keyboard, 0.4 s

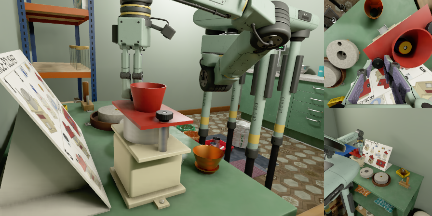R -58 91 494, 0 100 0, -14 0 -99, 30. Base. Camera 1135, 1 26 97, 100 -5 0

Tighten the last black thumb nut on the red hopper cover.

> f1 w1 e35 x9
